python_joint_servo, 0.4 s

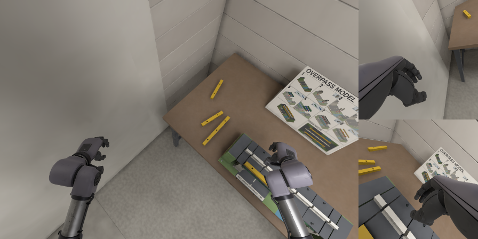R joints -28 28 116 -3 -58 49, 343 -425 170, 1 -1 -100, 88 -47 1, 29, tips 15 25 124, 22 68 125, 5 69 125, -11 40 66, -27 37 60. L joints -25 20 128 11 -65 13, 350 331 208, -1 0 -100, -100 0 1, 32, tips 15 -23 124, 23 -70 125, 5 -70 125, -11 -40 66, -27 -37 59. Torso joints 698. Base. Head 0 69. Camera 216 0 935, 36 0 -93, 0 -100 0
right.servo_j([-0.483, 0.486, 2.018, -0.056, -1.009, 0.854])
right.gripper.move(0.029)
right.move_thumb(0.015, 0.025, 0.124)
right.move_index(0.022, 0.068, 0.125)
right.move_middle(0.005, 0.069, 0.125)
right.move_ring(-0.011, 0.040, 0.066)
right.move_little(-0.027, 0.037, 0.060)
left.servo_j([-0.434, 0.356, 2.230, 0.188, -1.135, 0.235])
left.gripper.move(0.032)
left.move_thumb(0.015, -0.023, 0.124)
left.move_index(0.023, -0.070, 0.125)
left.move_middle(0.005, -0.070, 0.125)
left.move_ring(-0.011, -0.040, 0.066)
left.move_little(-0.027, -0.037, 0.059)
torso.move(0.698)
base.move(0.000, 0.000, 0.000)
head.move(-0.002, 1.200)

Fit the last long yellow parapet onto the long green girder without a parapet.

right.servo_j([-0.307, 0.300, 1.982, 0.075, -1.034, 0.345])
right.gripper.move(0.032)
right.move_thumb(0.015, 0.024, 0.124)
right.move_index(0.022, 0.070, 0.125)
right.move_middle(0.005, 0.070, 0.125)
right.move_ring(-0.012, 0.040, 0.066)
right.move_little(-0.027, 0.037, 0.059)
left.servo_j([-0.434, 0.356, 2.230, 0.190, -1.135, 0.235])
left.move_thumb(0.015, -0.022, 0.124)
left.move_ring(-0.012, -0.040, 0.066)
left.move_little(-0.027, -0.038, 0.059)
head.move(-0.004, 1.200)
